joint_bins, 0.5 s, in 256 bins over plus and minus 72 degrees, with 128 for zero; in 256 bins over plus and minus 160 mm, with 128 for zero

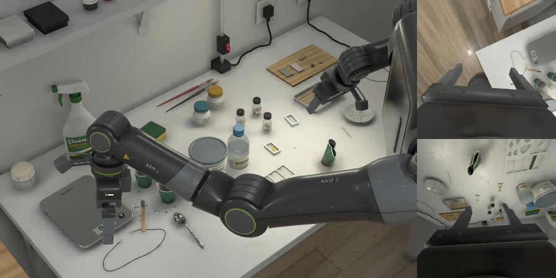R joints -41 52 135 14 -75 -101, 234 -465 214, 30 -34 -89, 75 66 0, 69. L joints 62 -5 51 -5 -106 31, 690 95 338, 11 14 -98, 28 -96 -10, 110. Torso joints 866. Camera 373 1011 1386, 9 -74 -66, -100 -10 -2

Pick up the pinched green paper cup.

128 128 128 128 128 130 160 128 128 129 128 128 128 255 128
